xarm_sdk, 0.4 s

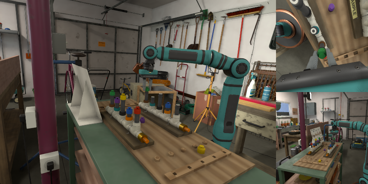R 502 -283 171, 1 0 -100, 97 -24 1, 28. Camera 1126 525 376, -55 -80 -22, -83 55 6
arm.set_servo_cartesian([501.9, -283.3, 170.9, 179.7, -0.1, 76.1])
arm.set_gripper_position(215)

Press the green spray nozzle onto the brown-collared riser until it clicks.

arm.set_servo_cartesian([501.9, -282.0, 162.1, 180.0, -0.1, 76.1])
arm.set_gripper_position(3)
